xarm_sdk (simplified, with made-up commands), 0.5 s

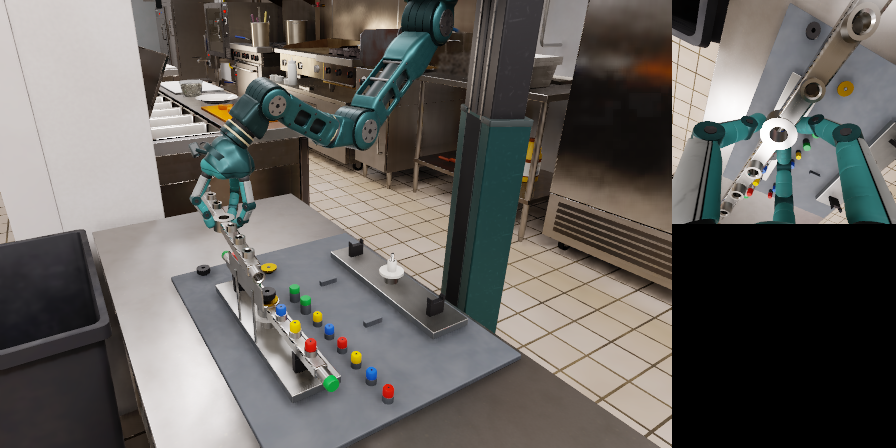R 543 384 204, 9 4 -99, -92 -39 -10, 34, tips 0 -32 152, 19 11 150, -18 10 150. Base. Camera 396 1237 571, -7 -91 -41, -100 7 0
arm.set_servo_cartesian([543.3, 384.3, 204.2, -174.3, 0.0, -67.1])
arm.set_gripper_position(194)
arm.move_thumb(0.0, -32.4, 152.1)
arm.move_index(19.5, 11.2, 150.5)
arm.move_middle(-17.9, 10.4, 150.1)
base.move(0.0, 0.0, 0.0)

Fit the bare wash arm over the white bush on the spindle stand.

arm.set_servo_cartesian([421.1, 371.0, 191.8, -174.5, -0.2, -65.0])
arm.set_gripper_position(109)
arm.move_thumb(0.0, 1.4, 134.7)
arm.move_index(-4.5, -9.8, 131.5)
arm.move_middle(2.1, -5.7, 136.1)
base.move(-0.1, 0.0, 0.0)
